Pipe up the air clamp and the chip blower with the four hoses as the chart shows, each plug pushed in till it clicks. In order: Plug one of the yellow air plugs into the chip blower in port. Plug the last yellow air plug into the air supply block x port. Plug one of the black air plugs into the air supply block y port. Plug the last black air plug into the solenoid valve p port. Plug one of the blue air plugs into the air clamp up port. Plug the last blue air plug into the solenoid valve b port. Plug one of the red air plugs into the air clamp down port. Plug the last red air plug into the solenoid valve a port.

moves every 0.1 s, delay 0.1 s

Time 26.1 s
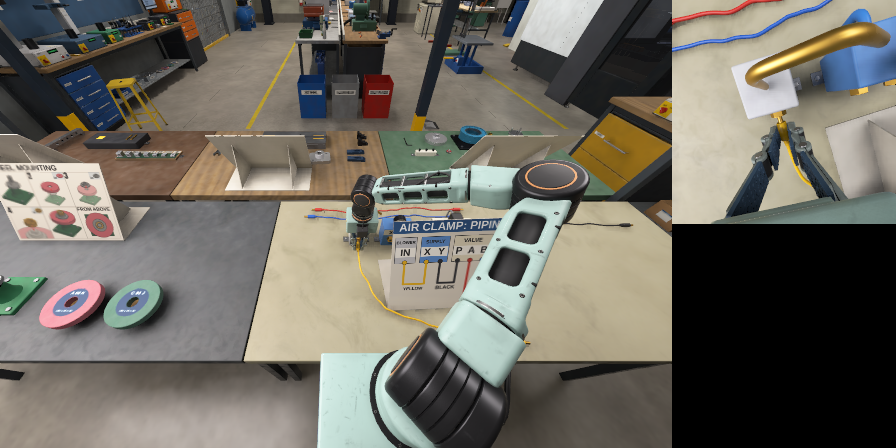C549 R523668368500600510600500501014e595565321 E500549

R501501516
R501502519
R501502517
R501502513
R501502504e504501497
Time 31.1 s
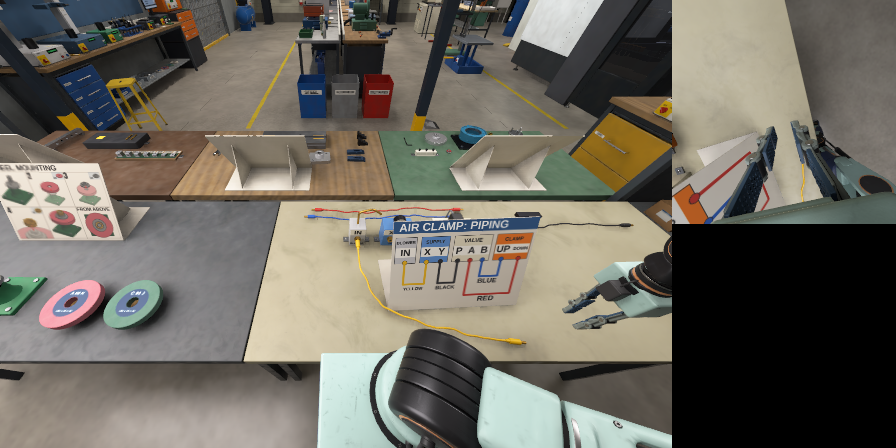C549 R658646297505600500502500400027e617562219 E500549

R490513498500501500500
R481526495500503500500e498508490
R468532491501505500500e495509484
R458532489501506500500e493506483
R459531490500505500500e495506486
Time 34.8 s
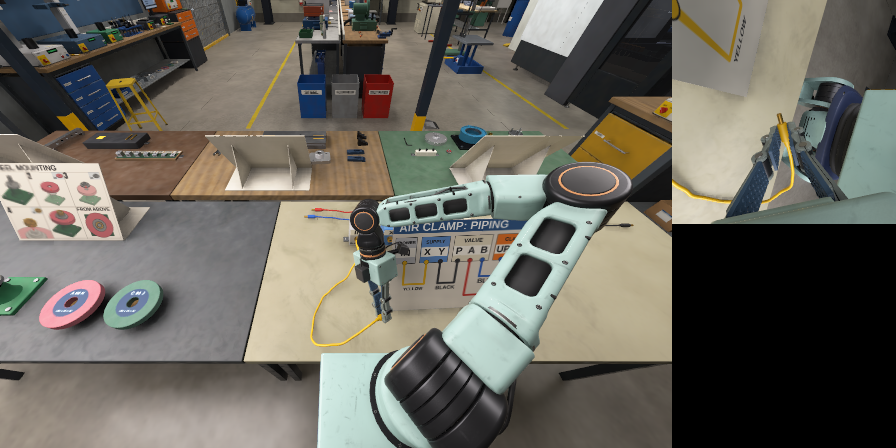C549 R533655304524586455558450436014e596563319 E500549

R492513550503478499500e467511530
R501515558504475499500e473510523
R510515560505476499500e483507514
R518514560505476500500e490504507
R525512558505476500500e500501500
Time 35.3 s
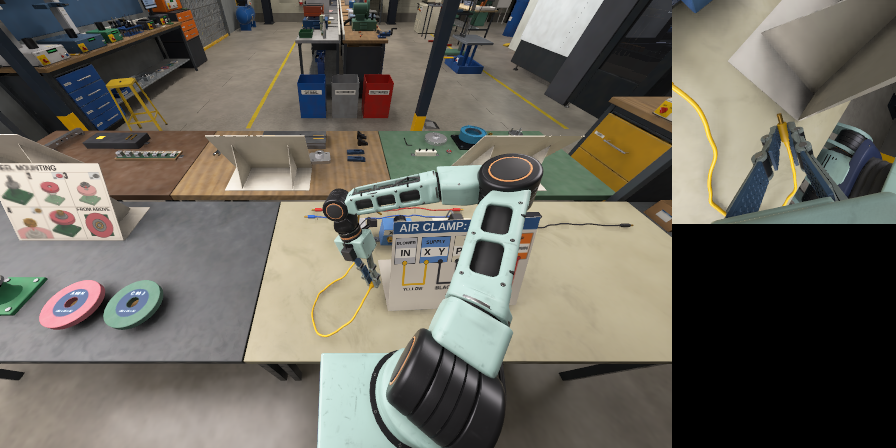C549 R534663334541587474580452464014e584568329 E500549

R530511557505475500500e507500496
R532509551506476501500e513497491
R533507546506477502500e517495487
R528504533505481502500e517495486
R521502521504487501500e516495487
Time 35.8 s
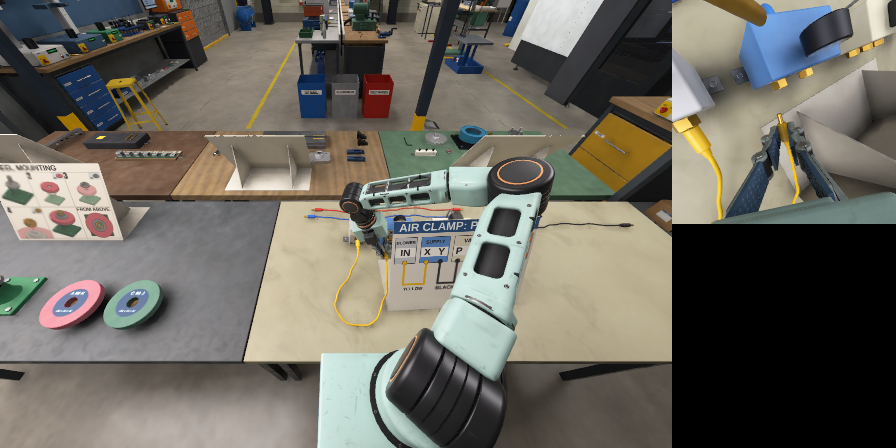C549 R550668361544590500590456496014e590567325 E500549

R512500511503493501500
hold
hold
hold
R500500502503498500500
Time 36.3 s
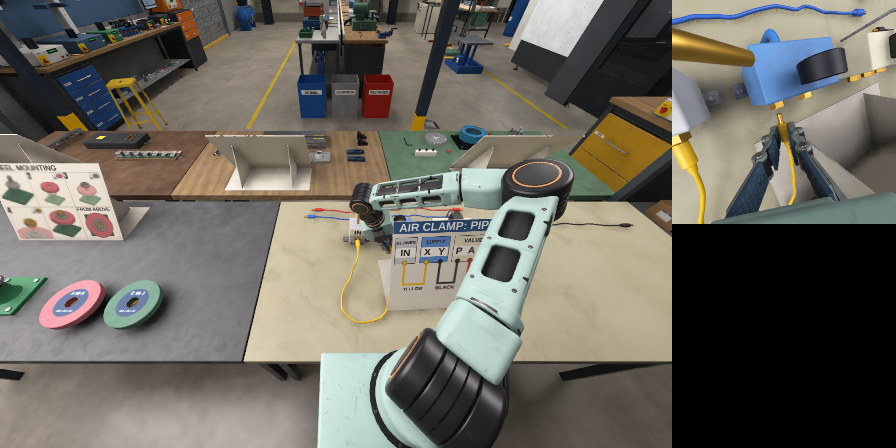C549 R553668363543590505590457501014e592566323 E500549

R500500505506497500500
R501500506
R501500506502499500500
R500500507
R500500506500500500500
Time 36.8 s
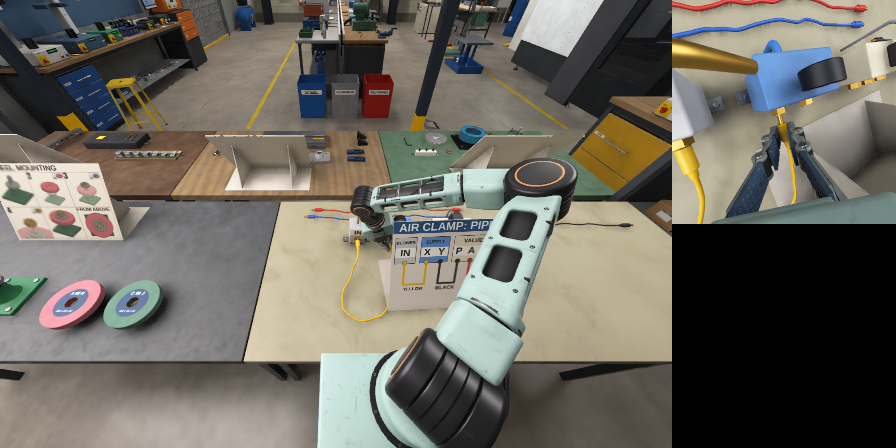C549 R553668366543589512590457501014e593566322 E500549

R499500504
hold
hold
R499500509
R499499516e497505504
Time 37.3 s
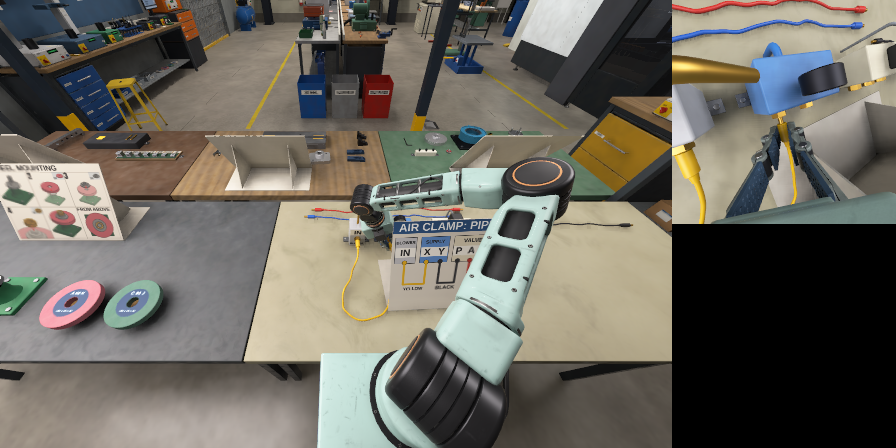C549 R553668368543589511590456501014e592566323 E500549

R498499518
R499500519
R499500516
R499500514
R499500504
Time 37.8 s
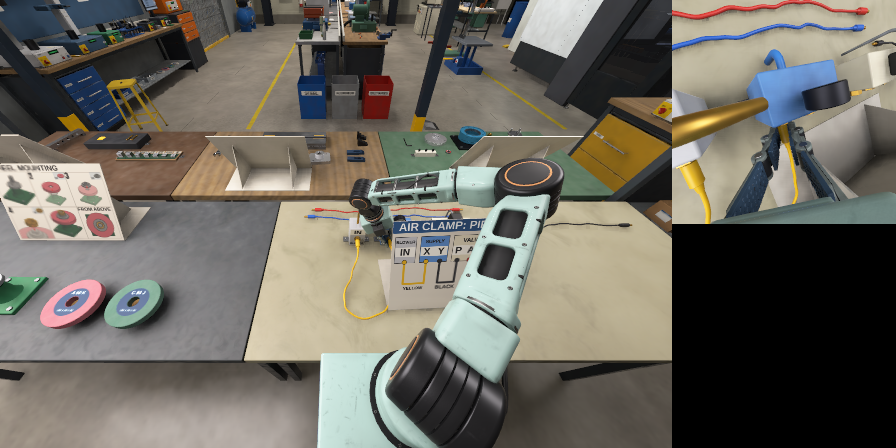C549 R553668371544590508590456501014e591567326 E500549

R498500495
R498500494
hold
R498499495
hold
R498499495500500500514
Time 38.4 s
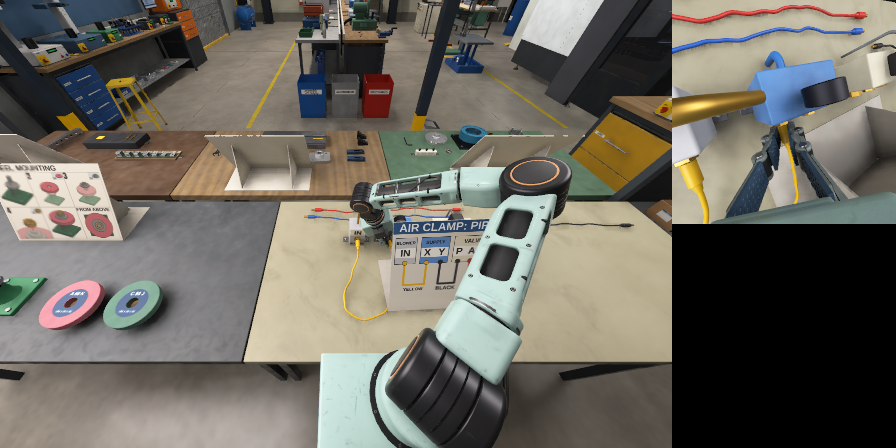C549 R553668369543589512590456501014e591566323 E500549

R499499496500500500513
R499500499
R501500503
R501501502e502504500
R501500501
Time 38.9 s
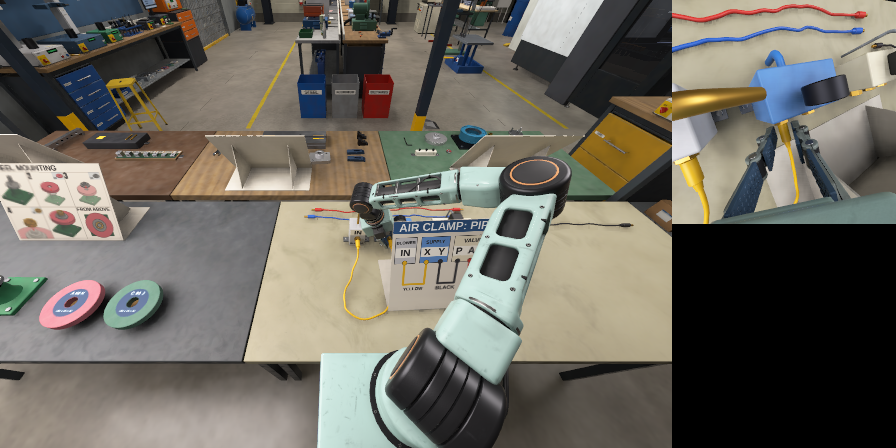C549 R553668370543589512590456501027e591566323 E500549

R500499501
R497491500
R494481499499499500500
R490470498497496502500e499484494
R486463499495492504500e502481490
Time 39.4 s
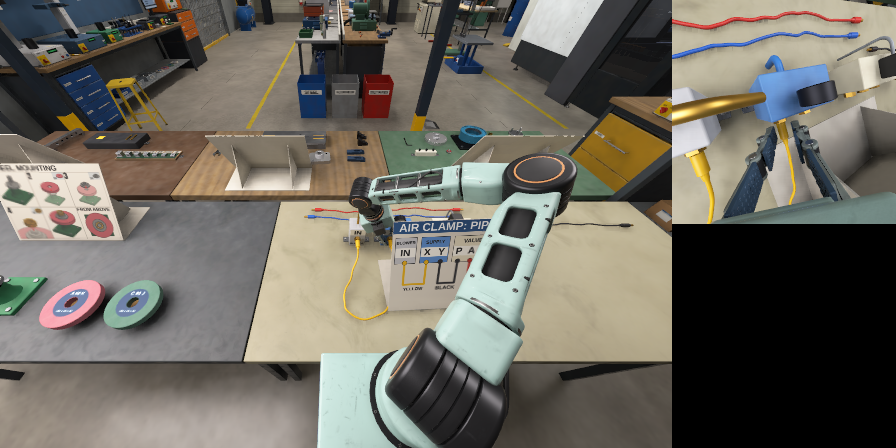C549 R551662370543590512590457502027e591564323 E500549

R488459504493485505500e504482488
R490459508491480506500e507486487
R494465511489479507500e508492489
R498470514489478507500e507497492
R501475515489477505500e504501497
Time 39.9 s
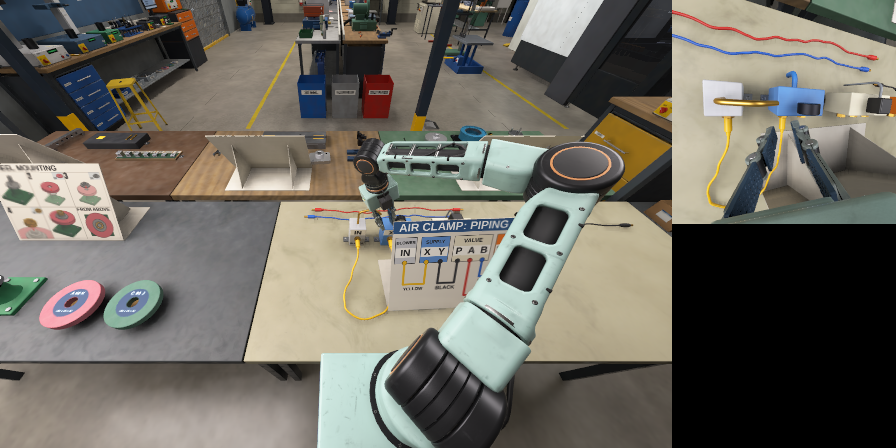C549 R546640374527596508586472542027e595555316 E500549

R501477516489477504500e499503502
R500482516490479503500e494504507
R500486517490480502500e491505511
R499489518491480501500e488506514
R498493518491480500500e484506516
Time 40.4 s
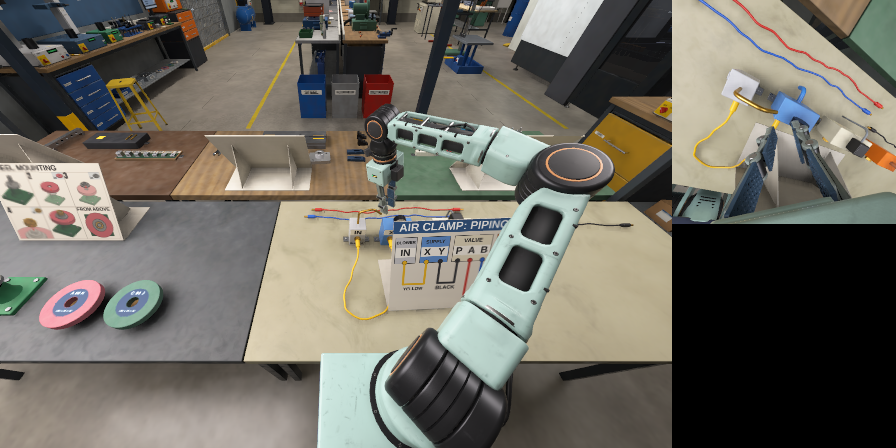C549 R546630383521598500565486574027e593557318 E500549

R496497519491480499500e480507518
R495499521492480498500e475502518
R494503523492479497500e469498518
R493505524492478497500e465498519
R492508525492477496500e464501518
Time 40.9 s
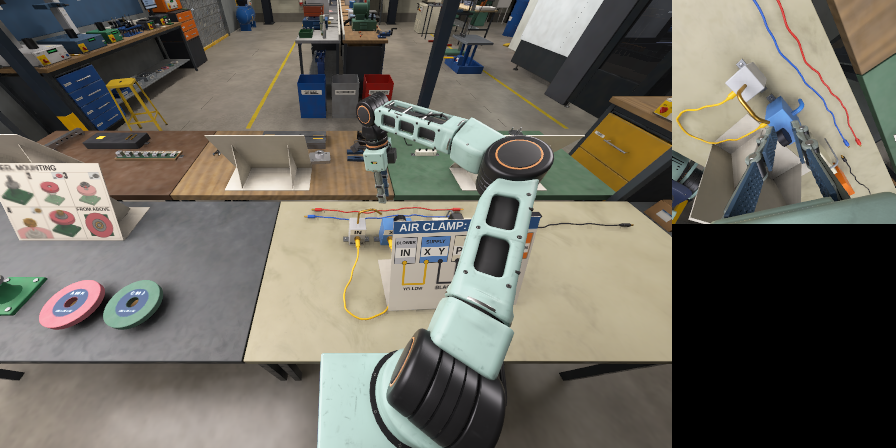C549 R543630395526596491528502596027e576559330 E500549

R492509524493478496500
R494508520495482496500
R496506514497487497500
R498503507499492498500
hold
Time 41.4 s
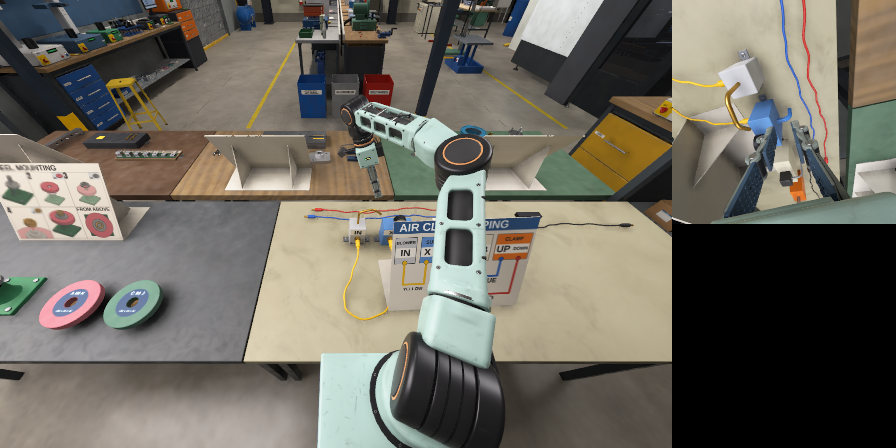C549 R540634404534594490500511599027e564563336 E500549

hold
hold
hold
B500497500
B500494500
B500490500
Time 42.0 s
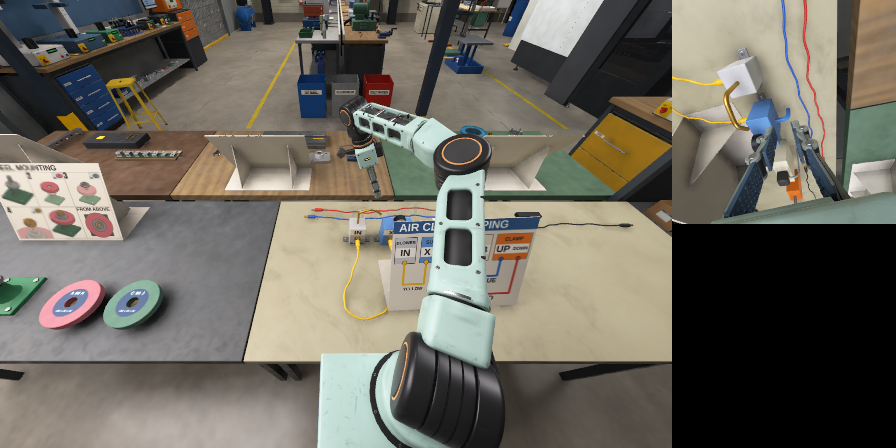C549 R540634404535593491498510599027e564563337 E500549

B500487500
B500485500
B500482499
B500479499
B500476500
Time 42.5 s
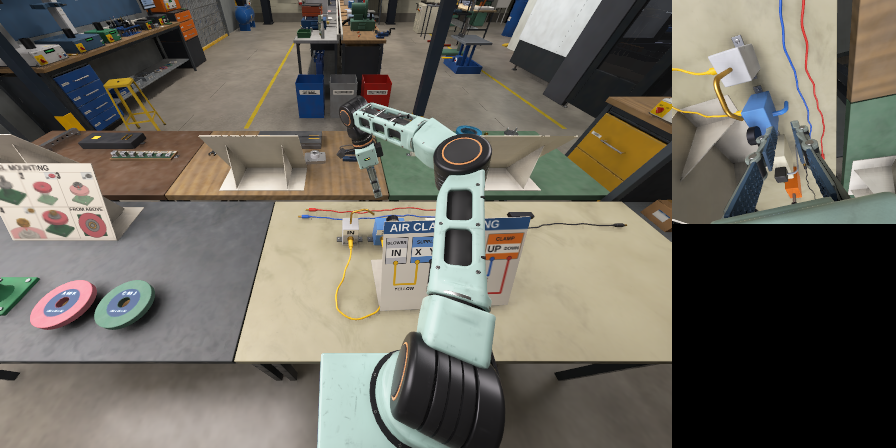C549 R540634404535593491499510599027e565563337 E500549

B499474500
B499472500
B500470499
B500467499
B500466499
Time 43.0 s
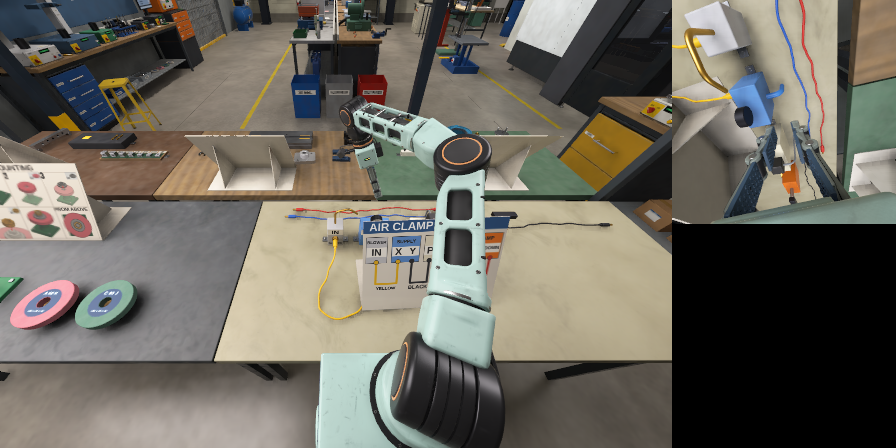C549 R540634404534593491499510599027e563563337 E500549

B500465500
B500463500
B500462500
B499462499
B499462499
